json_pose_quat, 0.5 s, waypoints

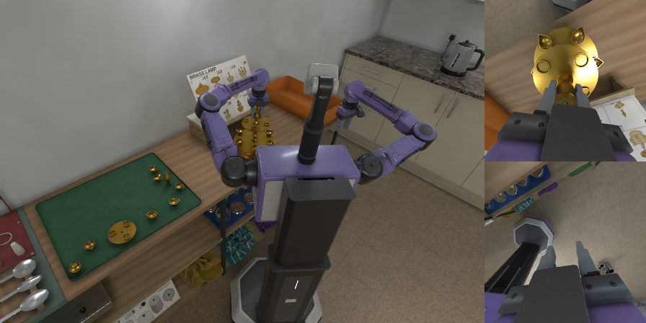R 456 -308 1029, 0 0 -100, 42 -91 0, 42. L 560 108 1035, 1 0 -100, -9 100 0, 35. Base. Camera -675 296 1832, 74 -8 -67, -7 -100 4
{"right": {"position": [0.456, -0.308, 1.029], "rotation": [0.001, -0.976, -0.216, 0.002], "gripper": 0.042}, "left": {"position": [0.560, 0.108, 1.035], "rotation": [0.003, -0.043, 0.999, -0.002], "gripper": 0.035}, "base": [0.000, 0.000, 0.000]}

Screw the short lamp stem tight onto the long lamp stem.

{"right": {"position": [0.456, -0.309, 1.029], "rotation": [0.002, -0.976, -0.216, 0.002]}, "left": {"position": [0.559, 0.107, 1.034], "rotation": [-0.001, 0.264, 0.965, -0.001], "gripper": 0.026}}
